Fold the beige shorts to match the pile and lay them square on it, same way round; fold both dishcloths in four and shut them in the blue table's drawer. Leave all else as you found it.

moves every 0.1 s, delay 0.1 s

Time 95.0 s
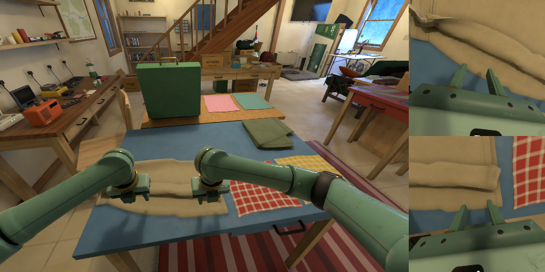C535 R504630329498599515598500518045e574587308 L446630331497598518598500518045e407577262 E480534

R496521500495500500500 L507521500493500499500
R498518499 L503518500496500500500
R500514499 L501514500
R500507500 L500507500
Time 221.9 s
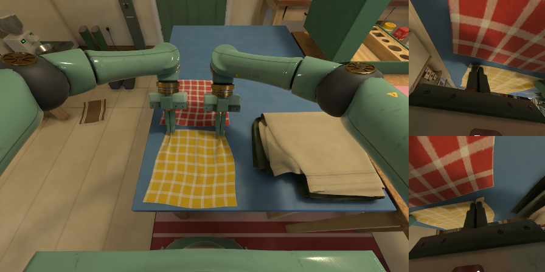C558 R514613319498583444600500497002e566552301 L473613322498583444600500497002e429547301 E500557

L499503500501500500497
hold
hold
R500498499502500500500 L499499499502500500500
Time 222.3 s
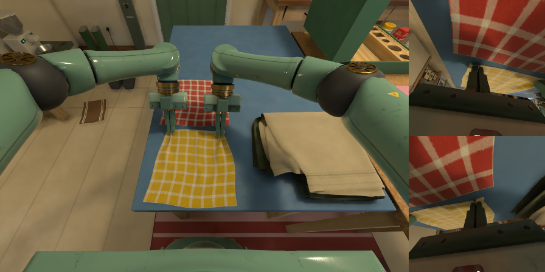C558 R514613320498583444600500497002e566552301 L473613322499583444600500497002e428547301 E500557

R500493498505500500500 L499495498505500500500
R500487496507501500500 L500488495507500500500
R500483494509501499500 L500484493509500500500
R500483492511500499500 L500484492511500499500
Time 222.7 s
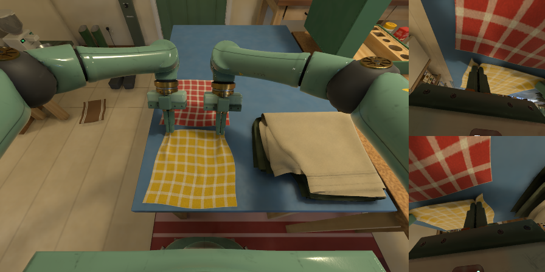C558 R514609318498588452600500496002e572546301 L473609321498588452600500497002e421542299 E500557

R500485490511500500500 L500485490511500499500
R500485489511500500500 L499485489511500500500
R500486488511500500500 L499485488511500500500
R500487487511500500500 L499486487511500499500
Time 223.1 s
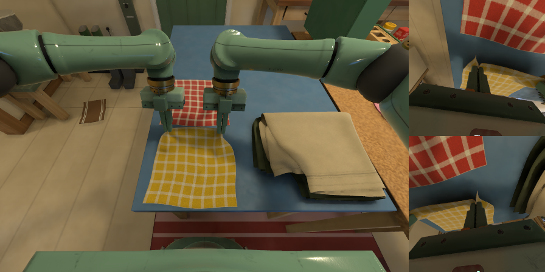C558 R514601314499595468600500496002e580540300 L473602317499595468600500497002e412535296 E500557

R500487486511500499500 L500487486512500499500
R500488485512500499500 L500488486512500499500
R500489485512500499500 L499489485512500500500
R500490484512500500500 L499490484512500500500
